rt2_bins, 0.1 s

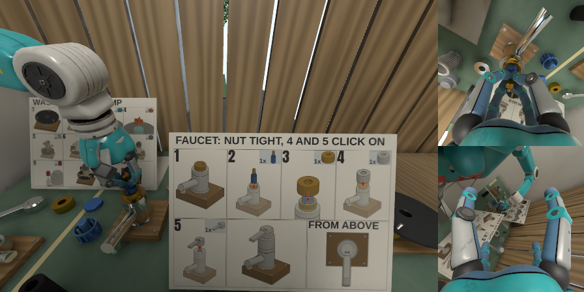R 321 -104 559, -23 87 -43, 93 33 18, 126, tips 0 -73 123, 72 0 123, 0 72 123, -72 0 123. L 329 300 157, 10 4 -99, -99 -9 -10, 8, tips 0 8 124, 10 0 123, 0 -13 124, -11 0 123. Base. Camera 160 29 396, 81 28 -52, 33 -94 0

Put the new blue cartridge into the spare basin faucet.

0 128 128 128 128 128 128 0 128 128 128 128 128 128 128 128 128 128 128 128 128 128 128 128 128 128 233 128 129 128 129 128 128 128 126 128 127 128 128 128 128 128
